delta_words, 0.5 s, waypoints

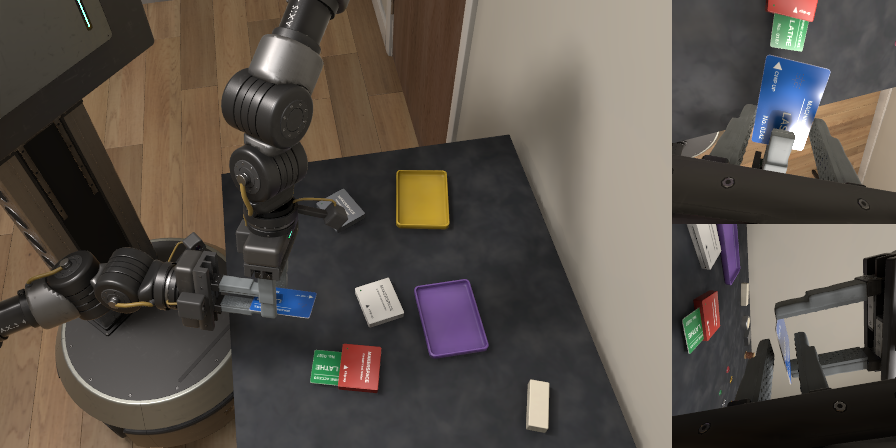R -135 821 451, 99 0 -17, 6 -94 34, 22. L -120 810 453, -6 94 -34, -16 -34 -93, 53. Camera 955, -3 82 58, 100 4 0

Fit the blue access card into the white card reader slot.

R right 0 tipaway 0 close 22 L right 0 close 5
